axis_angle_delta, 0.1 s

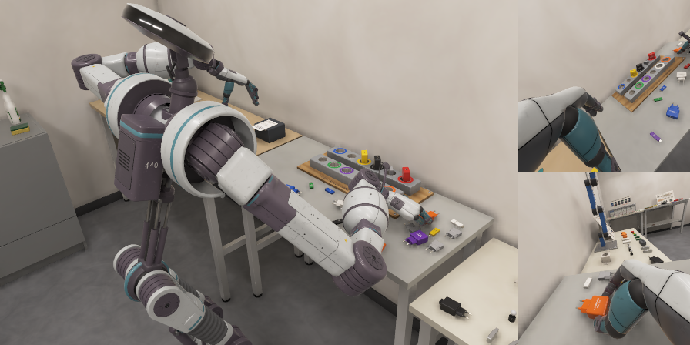R 759 -351 21, 69 -13 -71, -18 -98 0, 22, tips 21 27 153, 23 85 155, 9 54 84. L 535 397 325, 0 0 -100, -97 26 0, 119, tips 22 14 152, 30 -130 154, 6 -130 154. Base. Camera -432 -1093 1008, 49 72 -50, 79 -61 -9

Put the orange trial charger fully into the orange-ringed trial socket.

right position: 0.0 0.0 0.2; gripper: 0.7; thumb: 0.2 2.5 -0.6; index: 0.3 -2.5 -0.7; middle: 0.0 0.0 -0.3
left position: 0.0 0.0 0.0
base: 0.0 0.0 0.0
